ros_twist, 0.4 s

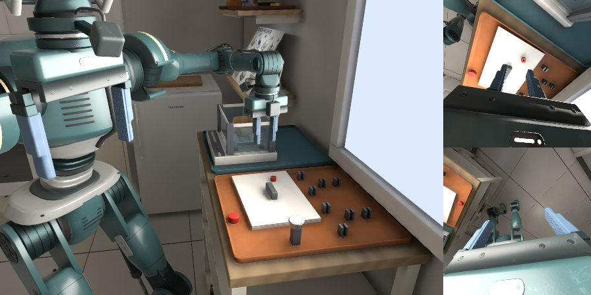R 356 -217 342, 0 0 -100, 0 -100 0, 110. L 361 346 154, 0 0 -100, 58 82 0, 40. Base. Camera 683 -456 501, -46 79 -40, 87 49 -2

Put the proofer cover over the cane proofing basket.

right_twist: {linear: {x: 0.000, y: 0.000, z: 0.000}, angular: {x: 0.00, y: 0.00, z: 0.00}}
right_gripper: {position: 0.110}
left_twist: {linear: {x: 0.100, y: -0.129, z: -0.097}, angular: {x: -0.01, y: -0.01, z: -0.55}}
left_gripper: {position: 0.040}
cmd_vel: {linear: {x: 0.000, y: 0.000}, angular: {z: 0.000}}
